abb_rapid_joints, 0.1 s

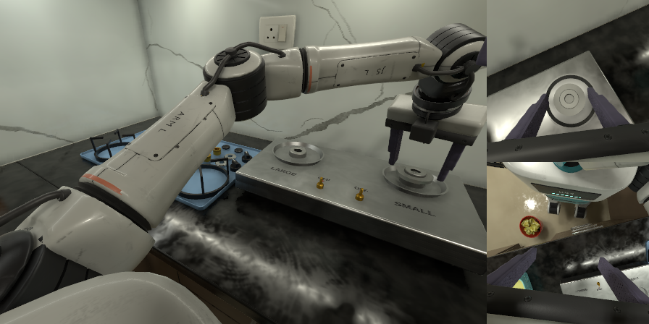R joints 159 -5 -110 51 -20 115 -120, 305 27 353, 0 0 -100, 0 100 0, 128. L joints 114 24 -103 66 -90 76 46, 682 186 113, 49 4 -87, 9 -100 0, 81. Torso joints 216. Base. Head 54 29. Camera 124 74 352, 52 71 -48, 81 -59 0
T_ROB_R: MoveAbsJ [159.3,-4.6,-110.5,51.4,-19.7,115.3,-120.2], vmax, fine, tool0;
T_ROB_R: g_MoveTo 128.0;
T_ROB_L: MoveAbsJ [114.4,24.5,-103.2,65.9,-89.7,75.9,46.5], vmax, fine, tool0;
T_ROB_L: g_MoveTo 80.7;
Set_torso [216.4];
Set_base [0.0,0.0,0.0];
Set_head [53.7,28.7];

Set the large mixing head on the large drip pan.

T_ROB_R: MoveAbsJ [159.3,-4.8,-110.5,51.1,-19.7,115.4,-120.2], vmax, fine, tool0;
T_ROB_L: MoveAbsJ [117.6,28.7,-102.8,70.2,-89.2,79.1,48.1], vmax, fine, tool0;
T_ROB_L: g_MoveTo 91.7;
Set_head [53.6,28.7];
